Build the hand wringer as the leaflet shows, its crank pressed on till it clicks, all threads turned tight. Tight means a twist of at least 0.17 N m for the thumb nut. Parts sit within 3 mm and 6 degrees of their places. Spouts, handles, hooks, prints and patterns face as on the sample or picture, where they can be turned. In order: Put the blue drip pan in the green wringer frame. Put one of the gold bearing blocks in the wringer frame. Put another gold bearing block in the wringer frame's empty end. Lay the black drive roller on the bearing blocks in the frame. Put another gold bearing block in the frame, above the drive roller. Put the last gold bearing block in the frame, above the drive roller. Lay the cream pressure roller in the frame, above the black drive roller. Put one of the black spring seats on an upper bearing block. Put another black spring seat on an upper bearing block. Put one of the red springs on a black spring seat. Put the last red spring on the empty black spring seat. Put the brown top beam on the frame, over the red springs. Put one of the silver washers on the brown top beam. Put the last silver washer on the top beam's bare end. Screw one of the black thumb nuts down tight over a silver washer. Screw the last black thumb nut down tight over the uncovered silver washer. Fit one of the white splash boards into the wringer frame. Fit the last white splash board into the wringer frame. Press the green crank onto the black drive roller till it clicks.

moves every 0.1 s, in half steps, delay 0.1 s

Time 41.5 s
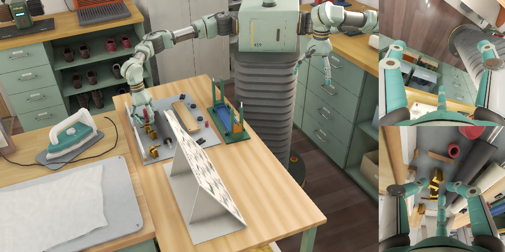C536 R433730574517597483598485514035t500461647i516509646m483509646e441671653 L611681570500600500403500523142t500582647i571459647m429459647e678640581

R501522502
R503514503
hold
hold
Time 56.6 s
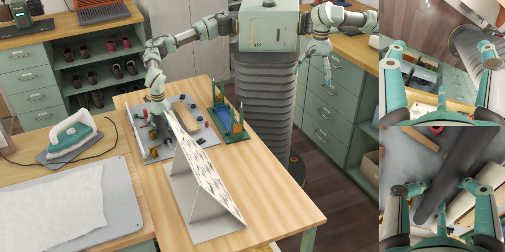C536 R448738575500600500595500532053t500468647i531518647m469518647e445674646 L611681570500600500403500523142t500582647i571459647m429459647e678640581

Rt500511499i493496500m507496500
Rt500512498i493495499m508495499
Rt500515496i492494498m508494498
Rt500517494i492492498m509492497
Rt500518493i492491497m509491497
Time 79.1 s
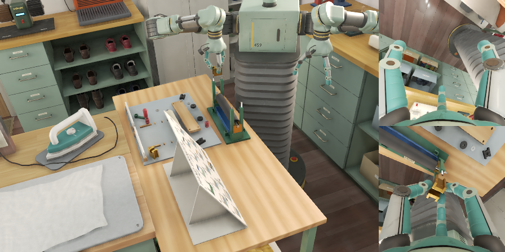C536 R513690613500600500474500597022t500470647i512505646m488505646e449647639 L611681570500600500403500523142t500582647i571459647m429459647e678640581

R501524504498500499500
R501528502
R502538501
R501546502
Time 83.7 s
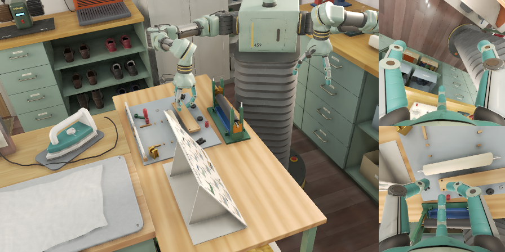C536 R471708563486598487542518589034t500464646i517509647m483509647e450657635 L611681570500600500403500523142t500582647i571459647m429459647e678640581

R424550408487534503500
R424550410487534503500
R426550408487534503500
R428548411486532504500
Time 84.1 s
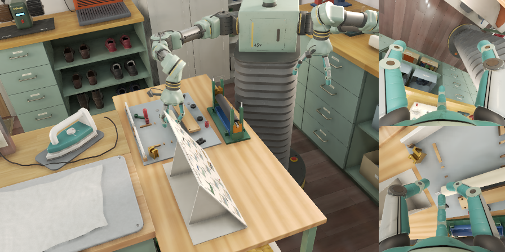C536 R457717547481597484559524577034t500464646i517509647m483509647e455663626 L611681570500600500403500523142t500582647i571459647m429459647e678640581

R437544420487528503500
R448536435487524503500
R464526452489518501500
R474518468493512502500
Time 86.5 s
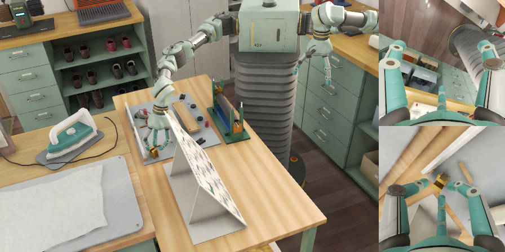C536 R444732531476595480572531562037t500462646i518510647m482510647e468672613 L611681570500600500403500523142t500582647i571459647m429459647e678640581

R503540505
R503524505
R503516505
hold
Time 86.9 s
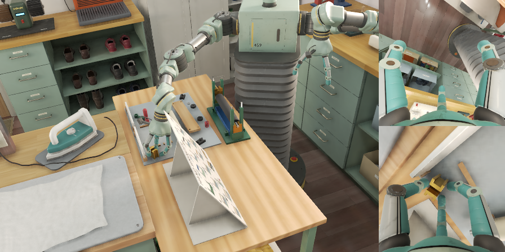C536 R444738531476595480572531562037t500462646i518510647m482510646e469676613 L611681570500600500403500523142t500582647i571459647m429459647e678640581

Rm500501500
R501502502501500498500i501502500
Rm501503501
Ri501504501
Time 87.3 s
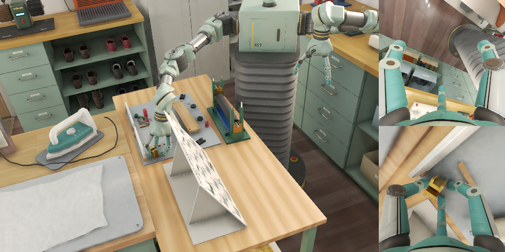C536 R444738531477595480572531562037t500462646i519510646m482510646e469676613 L611681570500600500403500523142t500582647i571459647m429459647e678640581

Rm500504501
Ri499504502m499504502
R500498506
R500496506
R503496505
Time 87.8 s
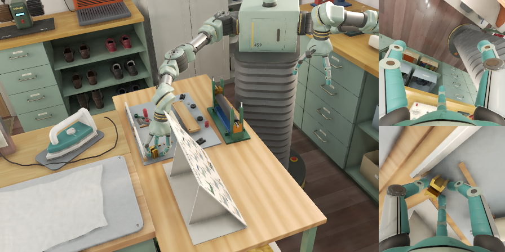C536 R444738531477595480572531562037t500462646i518511647m482511647e469676613 L611681570500600500403500523142t500582647i571459647m429459647e678640581

Ri500499499m500499499
Ri501498498m499499498
Ri502498498m497498498
Ri501499499m499499499
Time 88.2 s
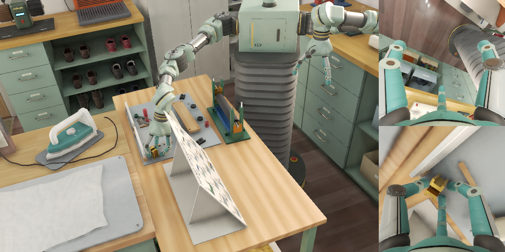C536 R444738531477595480572530562037t500462646i518510646m482510646e469676613 L611681570500600500403500523142t500582647i571459647m429459647e678640581

Ri500501501m500500501
R501496504
hold
R500496506
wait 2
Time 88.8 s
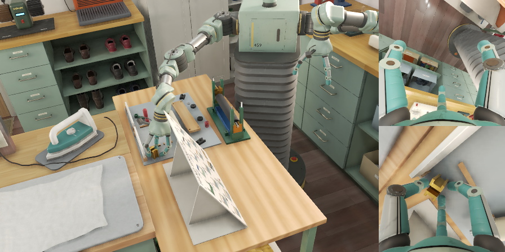C536 R444738531477595480572530562038t500462646i519511647m481510647e469676613 L611681570500600500403500523142t500582647i571459647m429459647e678640581

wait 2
Rt500509500i496498500m505498500
hold
Ri496498500m505498500
Rt500507500i496497500m504498500
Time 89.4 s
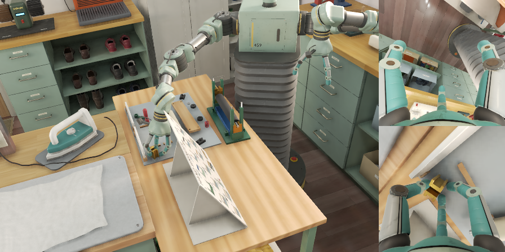C536 R444738531477595480572530562029t500469647i516509647m485509647e469676613 L611681570500600500403500523142t500582647i571459647m429459647e678640581

Rt500508500m504497500
Rt500510499i496497500m505496499
Rt500510497i494496498m506494497
Rt500510496i493495497m507492496
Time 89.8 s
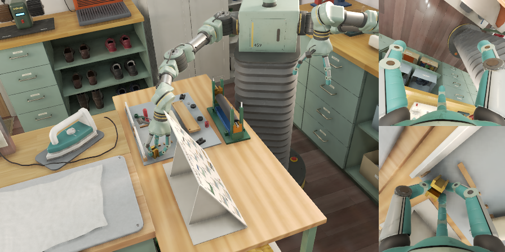C536 R444738531477595480572531562025t500471648i514509648m487509648e469675613 L611681570500600500403500523142t500582647i571459647m429459647e678640581

Rt500508496i492493496m505491496
Rt500506496i494492496m504490496
hold
hold
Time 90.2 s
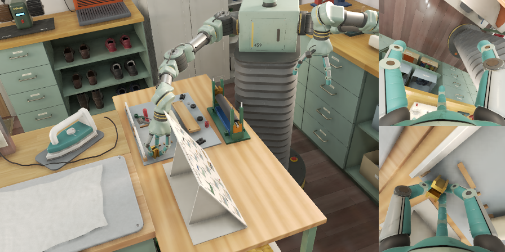C536 R444738531477595480572530562021t500471646i510507647m488508647e469676613 L611681570500600500403500523142t500582647i571459647m429459647e678640581

hold
R499486502
R499474502
R501450502498504501500
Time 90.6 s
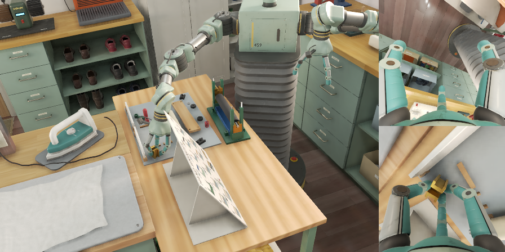C536 R444737531477595480572530562020t500470646i509507646m489506647e469675613 L611681570500600500403500523142t500582647i571459647m429459647e678640581

R503430505496508499500
R503406505493520496500
R503392505491532495500
R503386505487540494500
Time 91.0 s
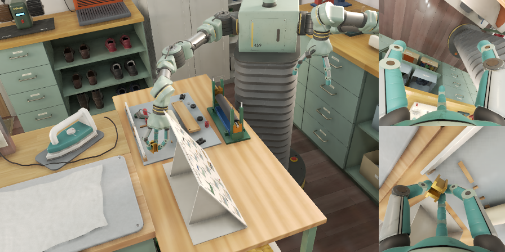C536 R444725531477595479577531556020t500470646i508506646m489506647e466667614 L611681570500600500403500523142t500582647i571459647m429459647e678640581

R503388505485542496500
R503388505485542496500
R501388502485544494500
R503386503485544494500
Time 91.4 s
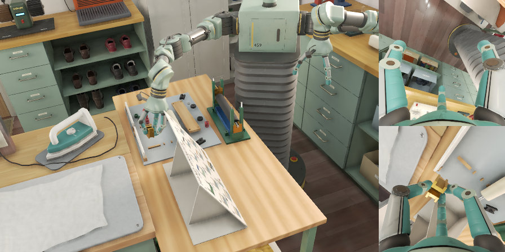C536 R444706531474594477589532532020t500470646i508506646m489506647e465658615 L611681570500600500403500523142t500582647i571459647m429459647e678640581

R505386504488544492500
R513386506490542491500
R525390507493544490500
R545404511495544488500
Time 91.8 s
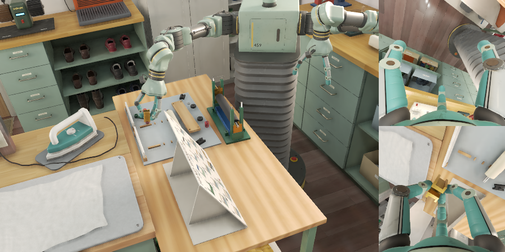C536 R445687531473594477596529506020t500470646i508506646m489506647e470646613 L611681570500600500403500523142t500582647i571459647m429459647e678640581

R567422515497544489500
R584450518502542486500
R594474520504542487500
R596498521506542485500e535480481
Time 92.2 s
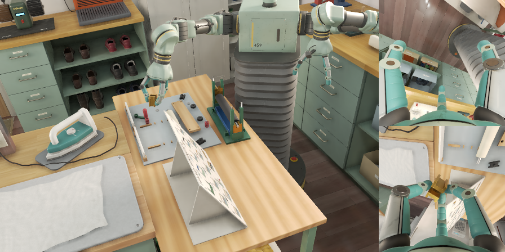C536 R456675533475595483596521480020t500470646i508506646m489506647e475639611 L611681570500600500403500523142t500582647i571459647m429459647e678640581

R594510520508542486500
R592516520510542486500
R592518520512542487500
R593520518513542489500
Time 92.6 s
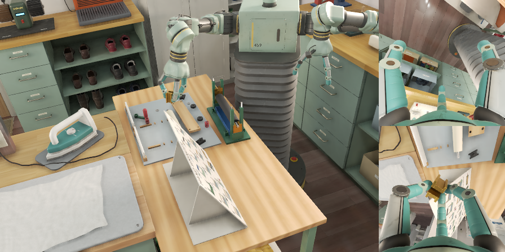C536 R472677536480598494589515457020t500470646i508506646m489506647e480637609 L611681570500600500403500523142t500582647i571459647m429459647e678640581

R593520518515542492500
R593520518514542494500
R592520520516542496500
R592520520515544498500e562504472
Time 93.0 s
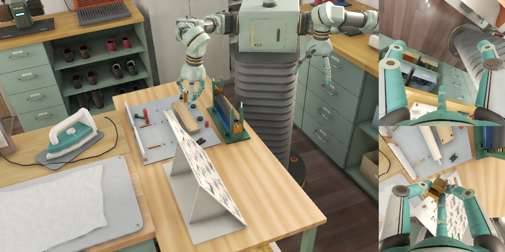C536 R489681539485599507576516437020t500470646i508506646m489506647e488638604 L611681570500600500403500523142t500582647i571459647m429459647e678640581

R592520520515544500500e564504472
R594520520513544499500e560506473
R596522521512544501500e560512473
R597522523512544503500e559512475
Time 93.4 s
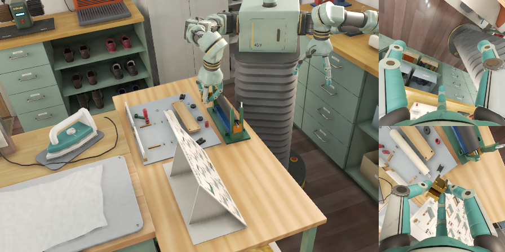C536 R505685542488598518557522421020t500470646i508506646m489506647e497638600 L612681570500600500403500523142t500582647i571459647m429459647e678640581

R595522523511542505500e560514478
R586520520509538507500
R572516518507532506500
R554510515503524505500
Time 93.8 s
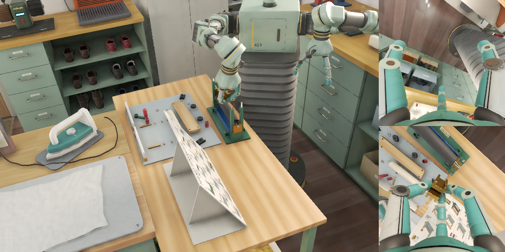C536 R521689545491596527535529411020t500470646i508506646m489506647e505640596 L612681570500600500403500523142t500582647i571459647m429459647e678640581

R538506513503518503500
R522504510502512501500
R512502508
hold
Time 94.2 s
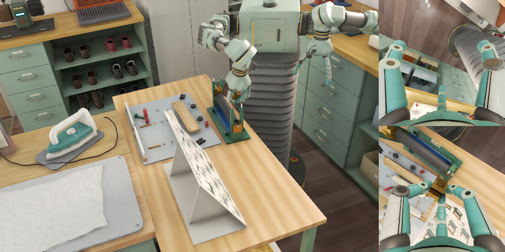C536 R528691547492595530524531408020t500470646i508506646m489506647e508642595 L612681570500600500403500523142t500582647i571459647m429459647e678640581

R503498505500502500500
hold
hold
R498498506
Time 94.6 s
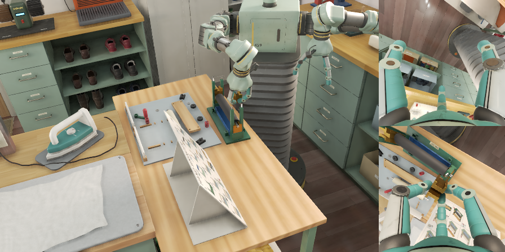C536 R529691547492595530523531408020t500470646i508506646m489506647e508642595 L612681570500600500403500523142t500582647i571459647m429459647e678640581

hold
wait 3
R496500507
hold
hold
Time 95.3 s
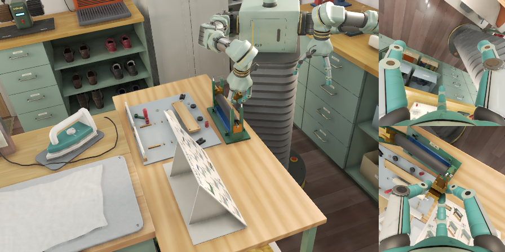C536 R529691547492595530523531408020t500470646i508506646m489506647e508642595 L612681570500600500403500523142t500582647i571459647m429459647e678640581

hold
hold
R498502508485496494500
R497506510474494489500
R495512509472496488500
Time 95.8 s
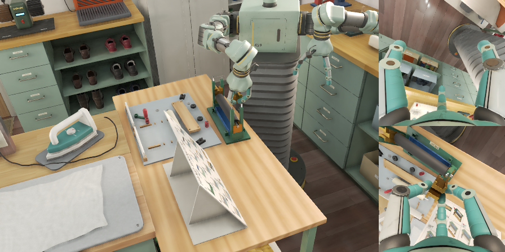C536 R529692547493596526525527407020t500470646i508506646m489506647e501644597 L612681570500600500403500523142t500582647i571459647m429459647e678640581

R496516507
R499522504
R503526503
R503532503
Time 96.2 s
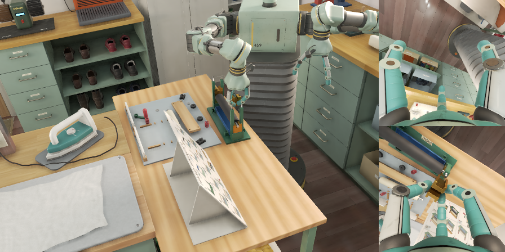C536 R528695547497599517527517405020t500470646i508506646m489506647e495649598 L611681570500600500403500523142t500582647i571459647m429459647e678640581

R501540504
R499550504
R496556505
R496560505
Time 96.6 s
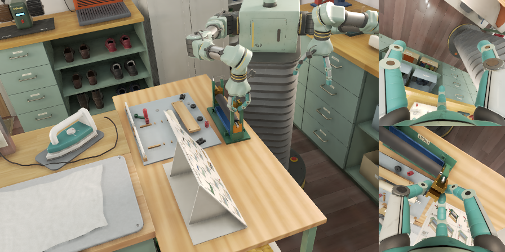C536 R529703547497599517527517405020t500470646i508506646m489506647e494655597 L612681570500600500403500523142t500582647i571459647m429459647e678640581

R496560505
R498558506
R498552506
R498538506
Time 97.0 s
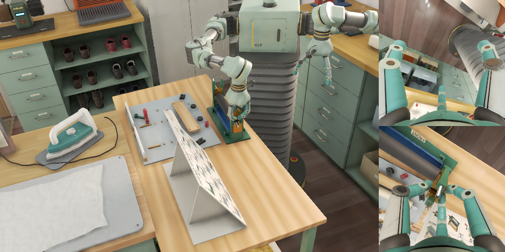C536 R529714547497599517527517405020t500470646i508507646m489506647e493662597 L612681570500600500403500523142t500582647i571459647m429459647e678640581

R498522506
R498508506t500502501i506500501m503494498
Rt500504502i508499501m502496499
Rt500505502i508498501m501497499
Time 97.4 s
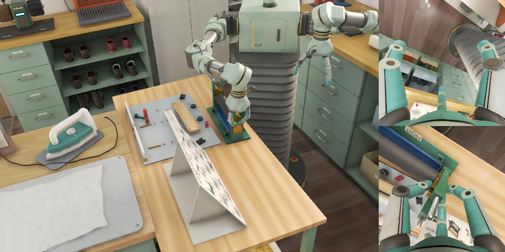C536 R529718547497599517527517405021t500470647i510507646m489506647e493664597 L612681570500600500403500523142t500582647i571459647m429459647e678640581

Rt500507501i508498501m501498499
Rt500507498i505496500m500498499
Rt500492499i508498500m496502500
R499502504498498499500t500495498m495501500
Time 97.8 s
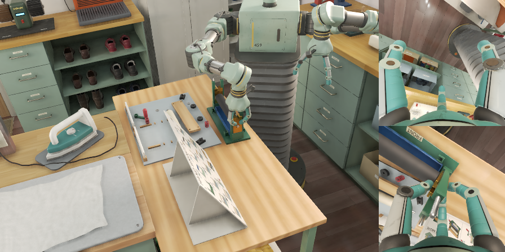C536 R529718547497598517527517405024t500472648i515509647m489508647e493664597 L612681570500600500403500523142t500582647i571459647m429459647e678640581

Rt500495498i506499500m495500500
R499500504t500493499i502500500m497501500
Rt500490500i498501500m500501500
R499498504t500491501i494501500m501500500
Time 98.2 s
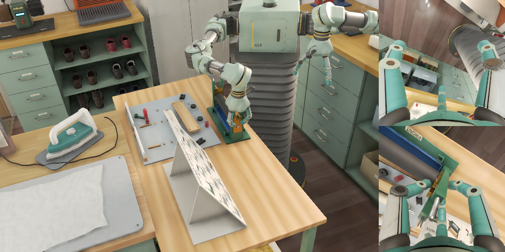C536 R529718547497599516527517405035t500464646i520508647m484509647e492665598 L612681570500600501403500523142t500582647i571459647m429459647e678640581

Rt500496501i493503500
Ri494501500
Rt500502500i499499500
Rt500503500i502498500m499500500
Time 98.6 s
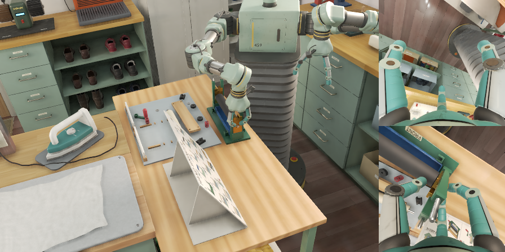C536 R529718547497599516528516405035t500458647i513511647m485509647e492665598 L612681570500600500403500523142t500582647i571459647m429459647e678640581

Rt500503500i503499500
Rt500503500
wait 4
R499496502
hold
hold
hold
R499480502t500507499i511506499m489506499
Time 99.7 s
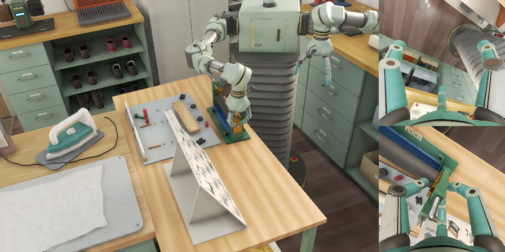C536 R529718547497599516528516405034t500462647i516510647m484509647e493665597 L612681570500600500403500523142t500582647i571459647m429459647e678640581

R499460502t500499499i518510499m481511499
R499428502t500495500i519511500m481511500
R499410504
R496398505499490498500t500496500
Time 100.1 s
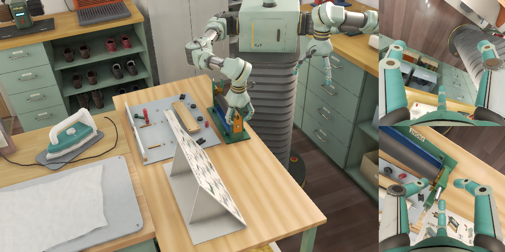C536 R529708547497599516528516405064t500460647i534520647m466520647e493658597 L612681570500600500403500523142t500582647i571459647m429459647e678640581

R492398508499478496500i502501500
R480410513497466495500
R463428521498460493500
R444460528496458493500
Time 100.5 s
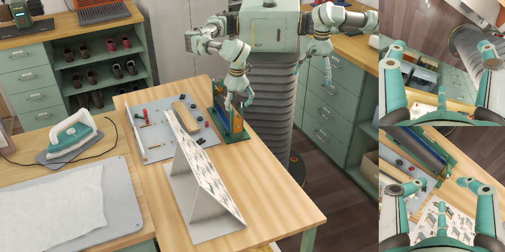C536 R526693548497599514543514411068t500458647i536521647m464521647e492646600 L612681570500600500403500523142t500582647i571459647m429459647e678640581

R431488532496456493500
R424512533496456493500
R426526533498454493500
R431536532497454495500
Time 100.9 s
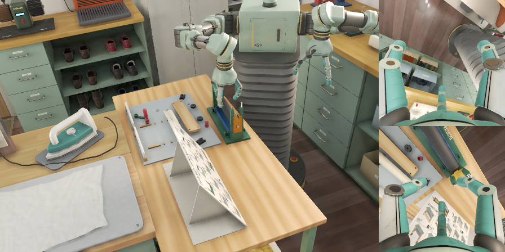C536 R514693553498599512566510426068t500458647i536521647m464521647e479646606 L611681570500600500403500523142t500582647i571459647m429459647e678640581

R433540533497456495500
R434542533497456495500
R434542533497456495500
R433540531495454495500
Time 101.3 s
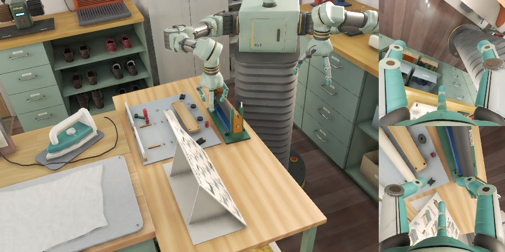C536 R502701558499600509584506446068t500458647i536521647m464521647e468650614 L611681570500600500403500523142t500582647i571459647m429459647e678640581

R433540531495454496500
R433542531495456496500
R435542531497456497500
R435542531497456497500
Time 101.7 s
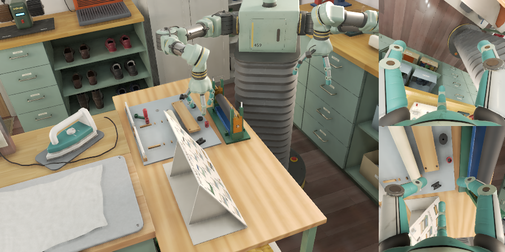C536 R491708563499600506596503471068t500458647i536521647m464521647e459654622 L611681570500600500403500523142t500582647i571459647m429459647e678640581

R435540531497454497500
R435540531495454496500
R433540531495454496500
R433542531496456499500
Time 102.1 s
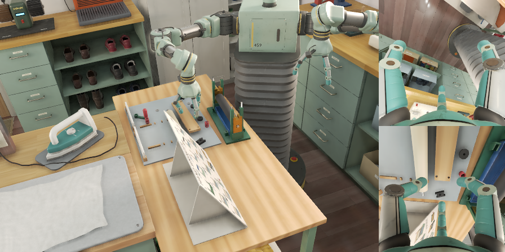C536 R479716568500600503600500498068t500458647i536521647m464521647e452658631 L611681570500600500403500523142t500582647i571459647m429459647e678640581

R435540531496456499500
R444534528496462499500
R454530524496468499500
R466522517498476499500
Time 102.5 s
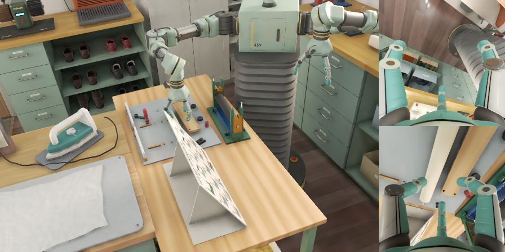C536 R469723573500600501598500522068t500458647i536521647m464521647e447661639 L611681570500600500403500523142t500582647i571459647m429459647e678640581

R475514514498482499500
R485506508498488499500
R492502506
R497500503499496502500
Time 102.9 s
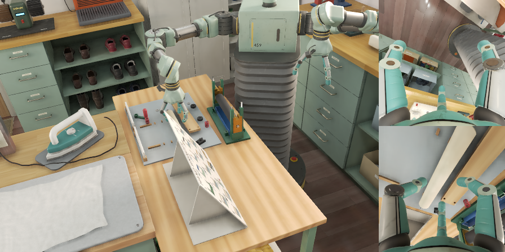C536 R465725574501600500595499530068t500458647i536521647m464521647e445662642 L611681570500600500403500523142t500582647i571459647m429459647e678640581

hold
hold
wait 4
R501498502
hold
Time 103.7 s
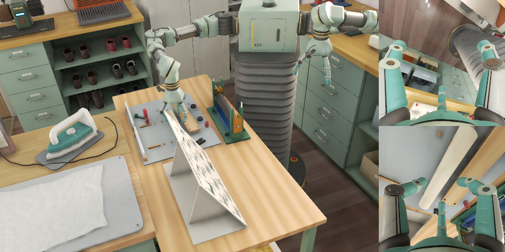C536 R464725574500600500595500531068t500458647i536521647m464521647e445662642 L611681570500600500403500523142t500582647i571459647m429459647e678640581

R504498501
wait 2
R501510502
R501526504498500499500
R501544504
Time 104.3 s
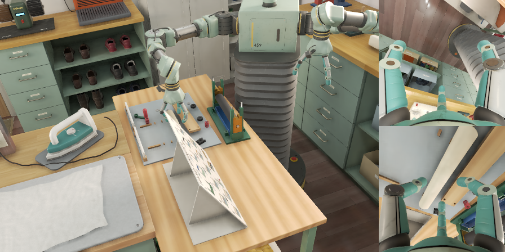C536 R465726574500600500595500531068t500458647i536521647m464521647e445663642 L611681570500600500403500523142t500582647i571459647m429459647e678640581

R501550504
R501546504
R501536502
R501524502
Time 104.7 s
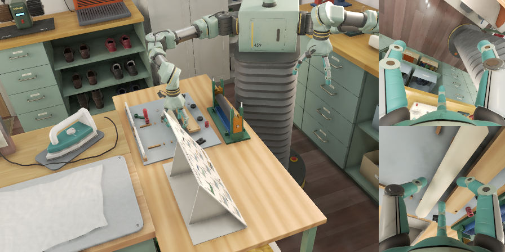C536 R465735574500600500595500531068t500458647i536521647m464521647e445667642 L611681570500600500403500523142t500582647i571459647m429459647e678640581

R502514501
R501506502
hold
R501498502
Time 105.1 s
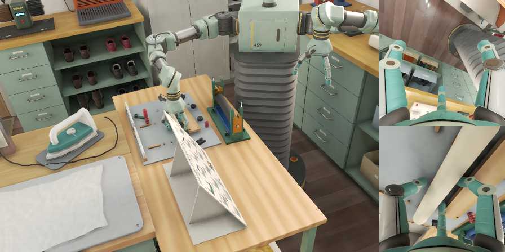C536 R465738574500600500595500531068t500458647i536521647m464521647e446669642 L611681570500600500403500523142t500582647i571459647m429459647e678640581

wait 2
Rt500510500i493496500m507496500
hold
Rt500510500i493496500m507496500
Rt500508500i493496500m507496500
